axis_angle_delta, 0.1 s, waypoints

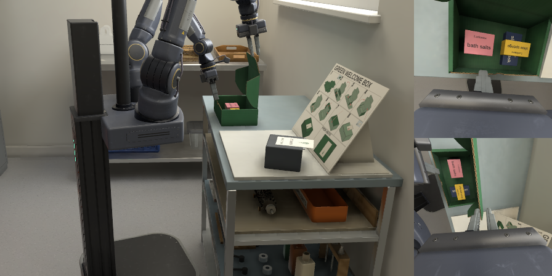R 501 -37 292, 21 -6 -98, 94 -25 22, 14. L 396 107 81, 19 -23 -95, -26 -95 18, 0. Base. Camera -332 -1600 554, 35 87 -34, 93 -37 2

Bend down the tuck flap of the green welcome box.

right position: 0.0 0.0 0.4; rotation: 0.27 0.96 0.01 0.3
left position: -0.1 0.0 -0.6; rotation: 0.21 0.71 -0.68 0.7
base: 0.0 0.0 0.0
